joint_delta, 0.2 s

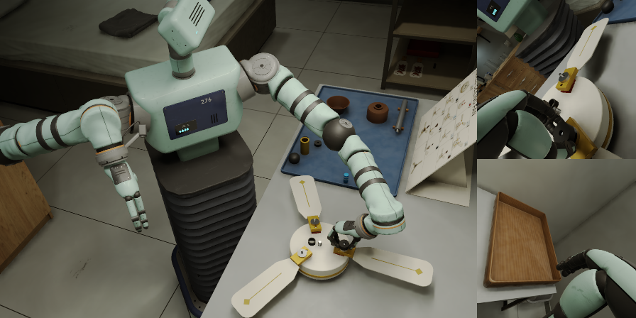R joints 103 83 -61 114 121 -105 89, 470 -241 1231, 0 0 -100, 100 0 0, 81, tips 13 -10 103, 18 89 104, 3 90 105. L joints 70 37 -49 40 151 -137 -72, 536 247 900, 0 -1 -100, 77 64 -1, 21, tips 14 -22 104, 17 -57 105, 3 -55 104. Torso joints 267. Base. Camera 1167 -215 1938, -71 21 -67, 37 92 -10

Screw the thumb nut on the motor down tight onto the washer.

R501500500500501499501500 L520476484461516439472503t499501500i500498500m500497501 B500500500
